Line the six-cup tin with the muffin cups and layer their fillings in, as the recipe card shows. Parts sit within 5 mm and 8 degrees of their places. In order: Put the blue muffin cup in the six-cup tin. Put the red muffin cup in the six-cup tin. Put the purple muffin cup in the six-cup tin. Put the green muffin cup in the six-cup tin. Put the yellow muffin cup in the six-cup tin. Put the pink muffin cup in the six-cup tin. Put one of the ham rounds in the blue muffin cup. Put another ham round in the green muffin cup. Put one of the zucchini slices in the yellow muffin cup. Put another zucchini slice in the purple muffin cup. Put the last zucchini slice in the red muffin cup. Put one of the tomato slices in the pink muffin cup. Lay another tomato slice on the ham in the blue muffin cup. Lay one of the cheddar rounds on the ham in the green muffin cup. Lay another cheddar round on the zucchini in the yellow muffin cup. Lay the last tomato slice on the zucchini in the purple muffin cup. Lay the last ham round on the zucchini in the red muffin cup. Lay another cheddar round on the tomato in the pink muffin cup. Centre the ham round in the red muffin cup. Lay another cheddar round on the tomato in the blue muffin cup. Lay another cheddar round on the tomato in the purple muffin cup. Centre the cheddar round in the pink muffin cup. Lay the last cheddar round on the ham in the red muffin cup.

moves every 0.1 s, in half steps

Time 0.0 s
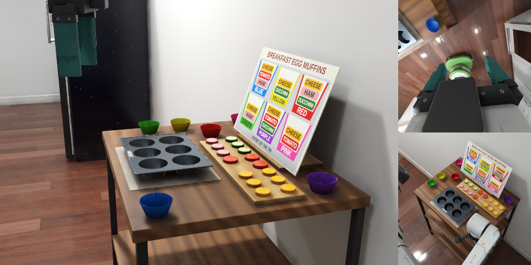C519 R454533414500600500500500400094e383498377

hold
B502502500
B508508500
B515517500
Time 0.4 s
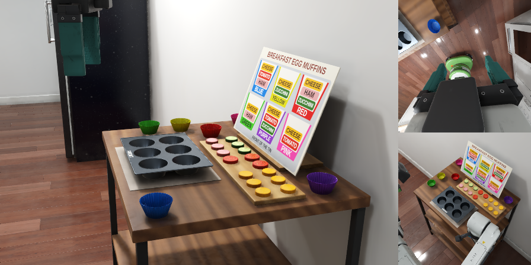C519 R456533416500600500500500400094e385498378

B522524500
B527530500
B531535500
B535538499
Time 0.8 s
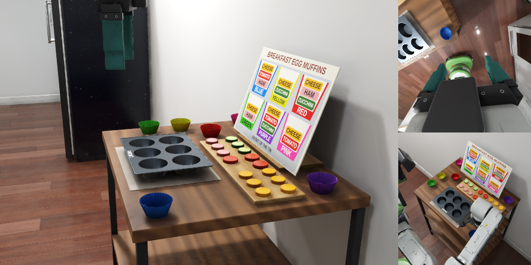C519 R468533431500600500500500400094e397498391

B536539499
B535538500
B533536500
B529532500
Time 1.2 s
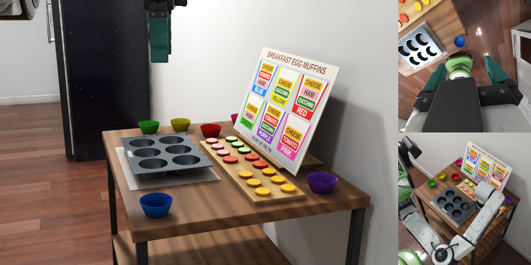C519 R484533447500600500500500400094e412498408

B524526500
B518519500
B511512500
hold
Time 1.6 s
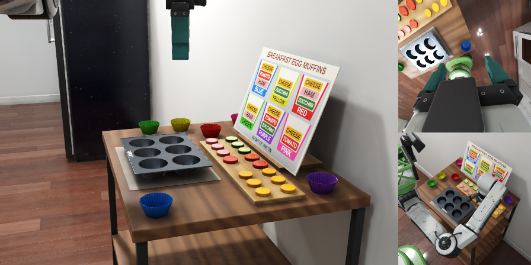C519 R491533454500600500500500400094e420498417

hold
hold
hold
hold
hold
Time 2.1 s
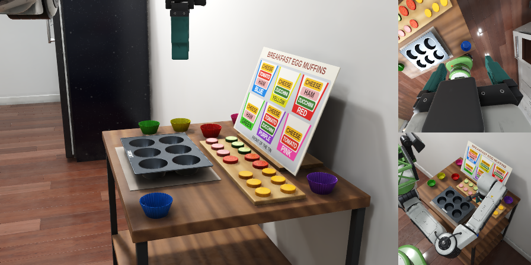C519 R491533454500600500500500400094e420498417

R497512499500500500460e490492499
R493526499500504500460e481480499
R488544500500514500460e471476498
R486558499500524500500e470490496
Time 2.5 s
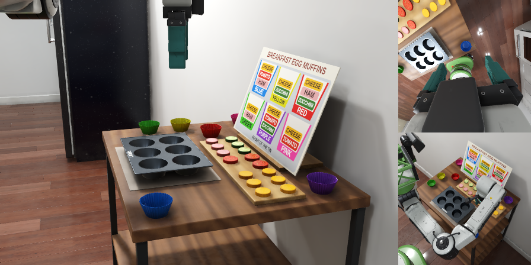C519 R489539454500600500495500400094e417495417

R484560500500532500500e474510494
R486556499500536500460
R487556501500538500460
R487556501500538500460
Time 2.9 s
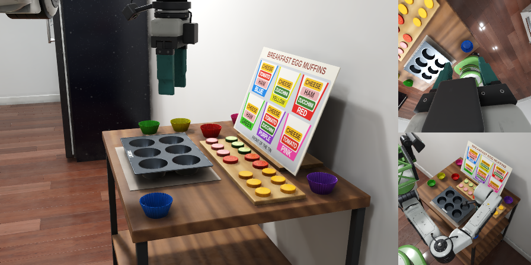C519 R486551454500600500470500405059e413498416

R486554499500538500460
R487552498500538500500
R487554498500538500500
R488554500500538500500
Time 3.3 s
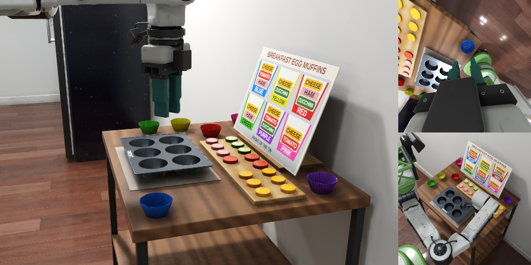C519 R484561454500600500448499415028e410504416

R488554500499538498500
R487554501500536500500
R488554500500536500500
R488554500500538500500
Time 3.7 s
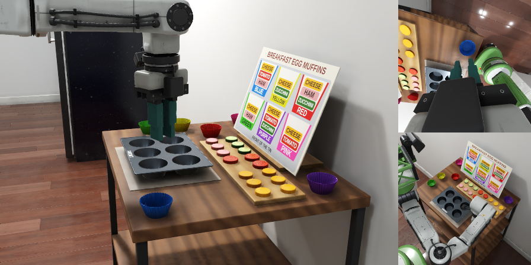C519 R481573453500600500426499432019e408511416

R488554500500538500500
R488556500500538500500
R490556499500538500500
R492558498499536498500e488546507
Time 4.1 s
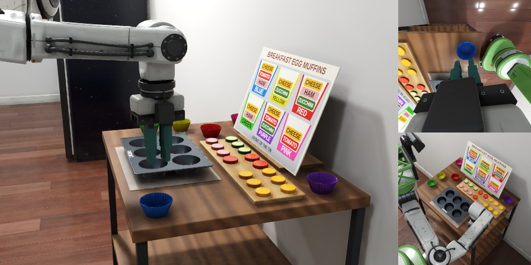C519 R479587453499600500409499459019e406518416

R493558499499526498500
R494556501500516500500
R496542500500508500500
R499526498
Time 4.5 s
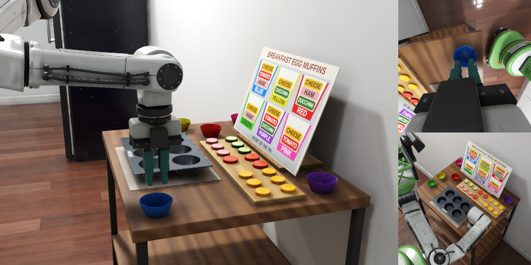C519 R477598453500600500404500472019e404526418

R500512500
R500504500500500500500
hold
R500498500
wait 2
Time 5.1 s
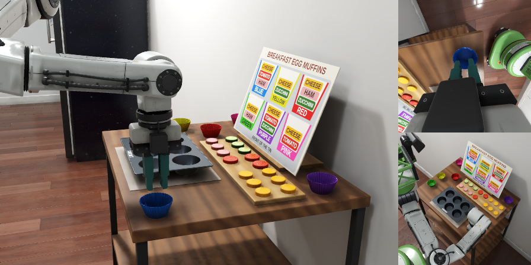C519 R477600453500600500404500472019e404527418

R498514501
R498528504
R498538504
R499540503
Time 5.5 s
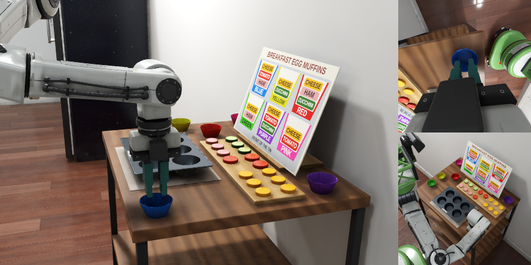C519 R477605454500600500404500472019e404530419

R500532500
R500520500500500500513e498518505
hold
hold
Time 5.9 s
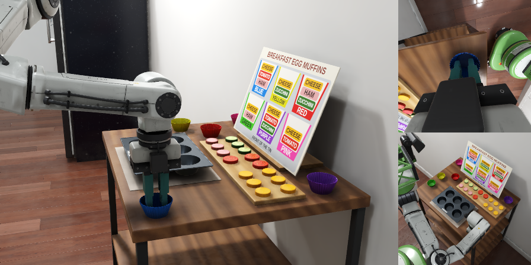C519 R477610454500600500404500472019e404533420

hold
R500500500
hold
R500498500
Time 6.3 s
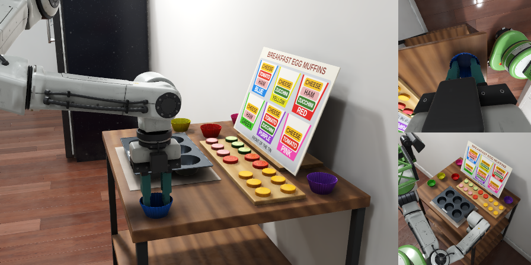C519 R477610454500600500404500472030e404533420

R500486500
R499470503
R500448512
R501434530
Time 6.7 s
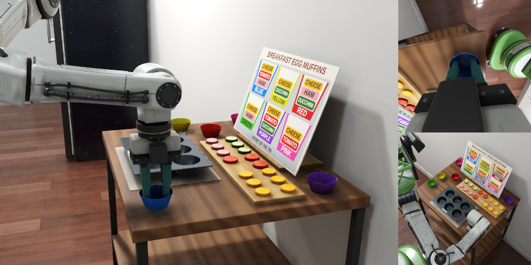C519 R477604455500600500404500472030e404530419

R502442561
R503460590e552502503
R504480608e570520511
R503494615e583526517
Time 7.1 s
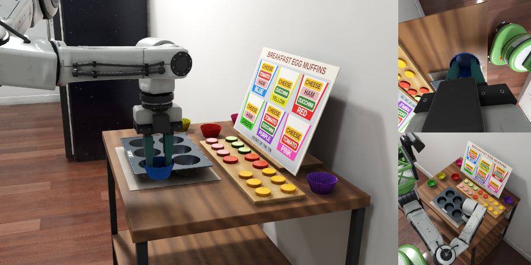C519 R478595469500600500404500472030e415529419

R504498617e592530524
R503498615e598532534
R503500615e601534544
R503500615e604534554
